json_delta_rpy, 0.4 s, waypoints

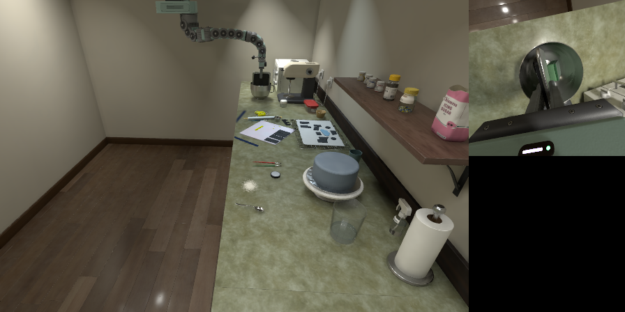R 762 -46 1135, 2 20 -98, 2 98 20, 14. Base. Camera 637 -2578 1727, -4 86 -50, 100 5 0

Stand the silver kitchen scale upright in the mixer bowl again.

{"arm": {"position": {"x": -0.1, "y": 27.0, "z": 6.9}, "rotation": {"roll": -9.1, "pitch": 0.8, "yaw": 0.5}, "grip": 0.01}, "base": {"forward": -0.1, "left": 0.0, "turn_left": 0.0}}
